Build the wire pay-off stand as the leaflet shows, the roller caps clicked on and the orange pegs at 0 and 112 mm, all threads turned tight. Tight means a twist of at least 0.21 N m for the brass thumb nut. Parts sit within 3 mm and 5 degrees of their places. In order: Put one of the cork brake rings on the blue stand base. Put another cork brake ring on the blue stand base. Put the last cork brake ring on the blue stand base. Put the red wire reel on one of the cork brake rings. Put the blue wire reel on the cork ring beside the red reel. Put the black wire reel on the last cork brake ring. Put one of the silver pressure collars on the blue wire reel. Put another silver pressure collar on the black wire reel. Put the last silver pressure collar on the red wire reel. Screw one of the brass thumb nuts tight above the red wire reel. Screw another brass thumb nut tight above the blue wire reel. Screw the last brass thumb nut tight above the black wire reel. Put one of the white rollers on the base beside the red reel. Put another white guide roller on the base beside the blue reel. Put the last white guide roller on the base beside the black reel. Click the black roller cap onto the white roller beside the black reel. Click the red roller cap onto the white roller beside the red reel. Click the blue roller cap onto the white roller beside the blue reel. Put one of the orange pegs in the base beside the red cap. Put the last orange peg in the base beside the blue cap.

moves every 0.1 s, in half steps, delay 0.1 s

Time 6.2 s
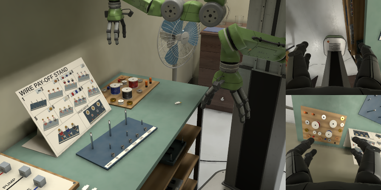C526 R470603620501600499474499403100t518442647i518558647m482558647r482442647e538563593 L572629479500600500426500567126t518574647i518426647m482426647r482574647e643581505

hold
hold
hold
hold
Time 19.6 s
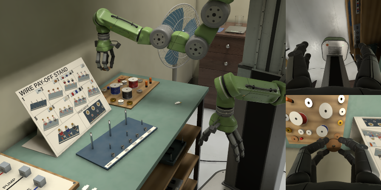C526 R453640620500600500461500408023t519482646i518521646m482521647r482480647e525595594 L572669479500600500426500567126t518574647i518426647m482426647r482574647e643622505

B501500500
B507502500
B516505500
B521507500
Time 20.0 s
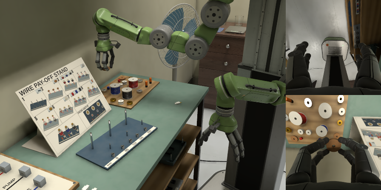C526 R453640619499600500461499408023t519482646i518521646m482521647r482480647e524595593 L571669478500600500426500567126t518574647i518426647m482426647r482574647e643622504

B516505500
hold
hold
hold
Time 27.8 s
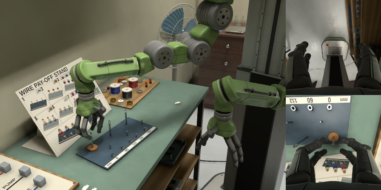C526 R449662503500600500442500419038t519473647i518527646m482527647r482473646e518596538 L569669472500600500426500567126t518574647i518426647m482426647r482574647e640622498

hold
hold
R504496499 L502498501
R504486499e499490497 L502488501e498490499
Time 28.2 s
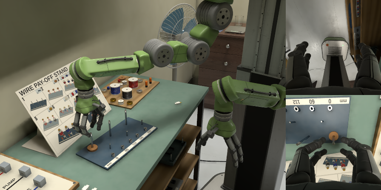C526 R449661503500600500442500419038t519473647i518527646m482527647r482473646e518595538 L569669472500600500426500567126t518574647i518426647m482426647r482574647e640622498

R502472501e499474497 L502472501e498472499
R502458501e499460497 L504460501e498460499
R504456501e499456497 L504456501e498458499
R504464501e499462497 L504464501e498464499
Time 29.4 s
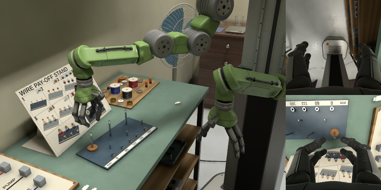C526 R449650506500600501443500418038t519473647i518527646m482527647r482473646e518586539 L569659472500600500426500567126t518574647i518426647m482426647r482574647e640612498

R500478593500492500500
R499476603500490500500
R500476606500490500500
R500478606500490500500
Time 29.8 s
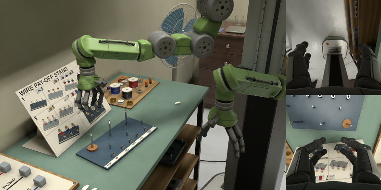C526 R448645528499600500449499414038t519473647i518527646m482527647r482473646e522591551 L569659472500600500426500567126t518574647i518426647m482426647r482574647e640612498

R498478605503490499500
R499476603503490499500
R500476606501490498500
R500476606500490500500
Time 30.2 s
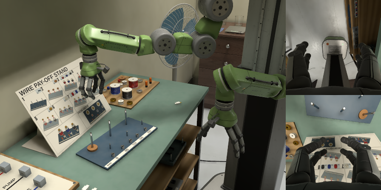C526 R448641548499600500455500411038t519473647i518527646m482527647r482473646e523590559 L569659472500600500426500567126t518574647i518426647m482426647r482574647e640612498

R500476606502490501500
R500476606502490501500
R498476605503490499500
R499476603501490498500
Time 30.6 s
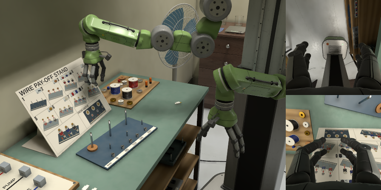C526 R447636574499600500463500407038t519473647i518527646m482527647r482473646e523589571 L569659472500600500426500567126t518574647i518426647m482426647r482574647e640612498

R500476606500490500500 L502500501
R500476606502490501500
R501476604502490501500
R500478601502490501500
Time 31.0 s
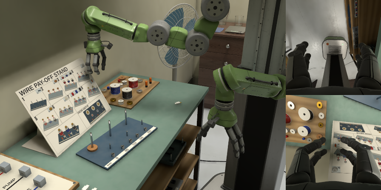C526 R446631597500600500470500405038t519473647i518527646m482527647r482473646e520585581 L569659472500600500426500567126t518574647i518426647m482426647r482574647e640612498

R500486599502490501500
R500510582502492501500
R501538559501492503500
R502562532501492503500
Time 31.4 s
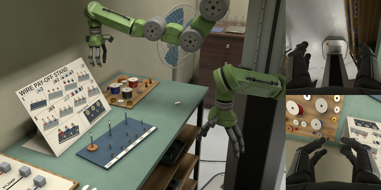C526 R445634615500600500477500403038t519473647i518527646m482527647r482473646e517585589 L569659472500600500426500567126t518574647i518426647m482426647r482574647e640612498

R502578511502492501500
R504586501502492501500
R503588497501492503500
R503588497501492503500
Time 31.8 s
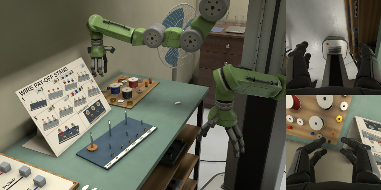C526 R445649617500600500482500402038t519473647i518527646m482527647r482473646e517593590 L569659472500600500426500567126t518574647i518426647m482426647r482574647e640612498

R503586497499492502500
R503582497
R503576497501498503500
R503558497
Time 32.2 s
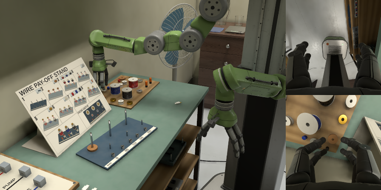C526 R446669617500600499487499401038t519473647i518527646m482527647r482473646e518602590 L569659472500600500426500567126t518574647i518426647m482426647r482574647e640612498

R503538497
R503516497
R503504499
hold
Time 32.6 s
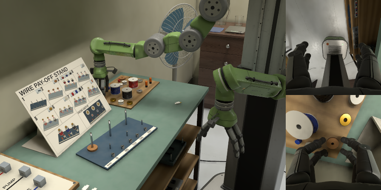C526 R445675616499600500487500401038t519473647i518527646m482527647r482473646e518604590 L569659472500600500426500567126t518574647i518426647m482426647r482574647e640612498

R503498499500500500500
hold
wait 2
R497506501
R494516504
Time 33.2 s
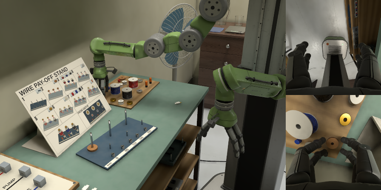C526 R445675616500600500487500401038t519473647i518527646m482527647r482473646e518604590 L569659472500600500426500567126t518574647i518426647m482426647r482574647e640612498

R496522505
R499522502
R503518499
R503512499
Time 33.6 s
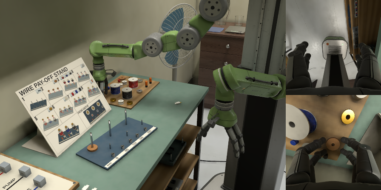C526 R444680617500600500487500401038t519473647i518527646m482527647r482473646e516603591 L569659472500600500426500567126t518574647i518426647m482426647r482574647e640612498

hold
hold
hold
R504502501501500498500t500503500i500498500m500497500r500502500
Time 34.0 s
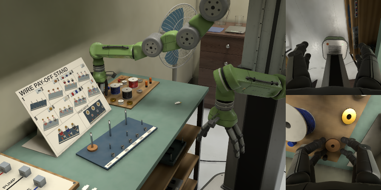C526 R444681617499600500487500401038t519473647i518527646m482527647r482473646e516604591 L569659472500600500426500567126t518574647i518426647m482426647r482574647e640612498

Rt500506500i500495500m500495500r500504500
R504502499500500500500
Rt500506500i500496500m500495500r500504500
Rt500506500i500496500m500495500r500504500
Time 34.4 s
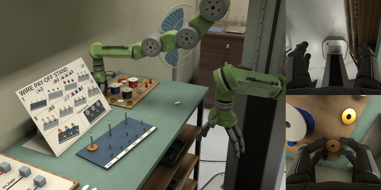C526 R444681617500600500487500401028t519479647i518523646m482525647r482477646e516603591 L569659472500600500426500567126t518574647i518426647m482426647r482574647e640612498

Ri500496500m500495500r500504500
Rt500506499i500496500m500498500r500504500
Rt500502499i500499500r500501500
Rt500504498i500495498m500494498r500504498
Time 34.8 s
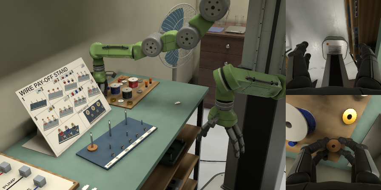C526 R444681617500600500487500401022t519482647i518520647m482522647r482480647e515603591 L569659472500600500426500567126t518574647i518426647m482426647r482574647e640612498

hold
R504498499i500496499
R504484501r500504499
R502462501
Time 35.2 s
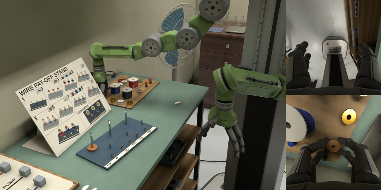C526 R444680617500600500487500401021t519483646i518519646m482521646r482480646e516603591 L569659472500600500426500567126t518574647i518426647m482426647r482574647e640612498

R502432501500502500500
R505412497
R515406492500504500500e513486494
R530414487500506500500
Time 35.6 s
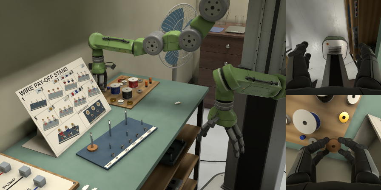C526 R445666617499600500486500401021t519483646i518519646m482521646r482480646e517601590 L569659472500600500426500567126t518574647i518426647m482426647r482574647e640612498

R553438474499508497500
R576462462499508497500
R589480454499508497500
R593490451499508497500
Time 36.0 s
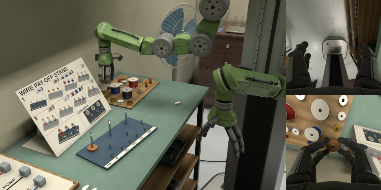C526 R459654609499600501480501402021t519483646i518519646m482521646r482480646e532604584 L569659472501600500426500567126t518574647i518426647m482426647r482574647e640612498

R585494455499506497500
R572496463499504497500
R553498474497504497500
R533500484
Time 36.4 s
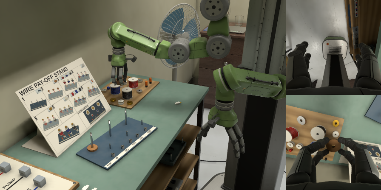C526 R474653601499600501476500403021t519483646i518519646m482521646r482480646e547607578 L569659472500600500426500567126t518574647i518426647m482426647r482574647e640612498

R517500493499502497500
hold
R503498499
hold
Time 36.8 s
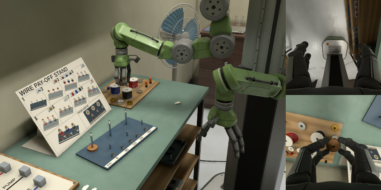C526 R476653600500600500475500403021t519483646i518519646m482521646r482480646e548607577 L569659472500600500426500567126t518574647i518426647m482426647r482574647e640612498

hold
hold
R504502501e500508500 L502504501
R504516501e500524500 L502516501e500518500
R503532499e500538500 L503532499e500532500
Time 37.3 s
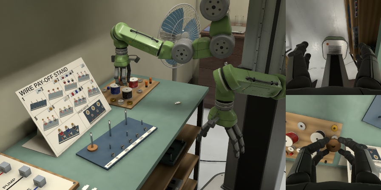C526 R476654600500600500475500403021t519483646i518519646m482521646r482480646e548608577 L569660472500600500426500567126t518574647i518426647m482426647r482574647e640612498

R503540499e500544500 L503540499e500542500
R502538501e500540500 L502540501e500540500
R502526501e500526500 L504526501e500526500
Re500510500 L504510499e500510500
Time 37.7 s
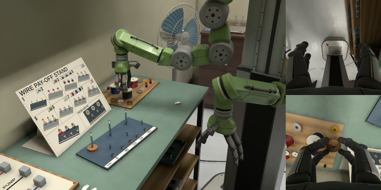C526 R476663600500600500475500403021t519483646i518519646m482521646r482480646e548617577 L569669472500600500426500567126t518574647i518426647m482426647r482574647e640622498

Le500502500
hold
L502500501
hold
R502498494
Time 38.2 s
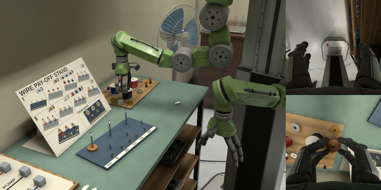C526 R476663600500600500475500403021t519483646i518519646m482521646r482480646e548618577 L569669472500600500426500567126t518574647i518426647m482426647r482574647e640622498

R499496477500502500500
R497494453500506500500i500495498
R492492423500512500500
R488492403500514500500
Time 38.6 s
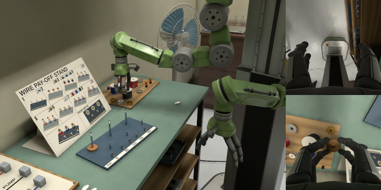C526 R475663595500600500473500404021t519483646i518519646m482521646r482480646e548617575 L569669472500600500426500567126t518574647i518426647m482426647r482574647e640622498

R487492394500514500500
R485492394497516501500
R485492394497516501500
R485490394497514501500
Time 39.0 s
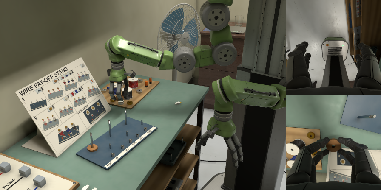C526 R472661570500600501461501408020t519483646i518519646m482521646r482480646e547614568 L569669472500600500426500567126t518574647i518426647m482426647r482574647e640622498

R485490394497514501500
R487490394498516499500e475488466
R488492392500516500500e472488463
R486492396499514502500e473486461
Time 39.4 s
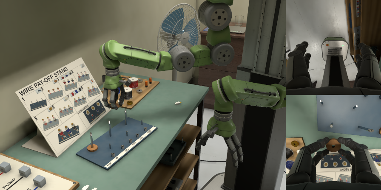C526 R468660547500600501451501413020t519483646i518519646m482521646r482480646e542610560 L569669472500600500426500567126t518574647i518426647m482426647r482574647e640622498

R488490405497512501500e474484464
R491492421497510501500
R493494445497508501500
R498496468
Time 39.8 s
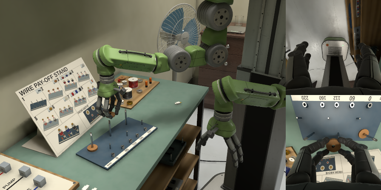C526 R465659527500600501443501418020t519483646i518519646m482521646r482480646e537607553 L569669472500600500426500567126t518574647i518426647m482426647r482574647e640622498

R501496485500502500500
R503496497499502502500
hold
hold
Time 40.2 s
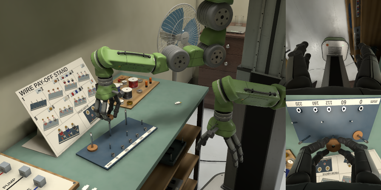C526 R465658524500600500442500419020t519483646i518519646m482521646r482480646e537607552 L569669472500600500426500567126t518574647i518426647m482426647r482574647e640622498

hold
hold
Rt499503499i501496499m501495499r501504499
R502498501
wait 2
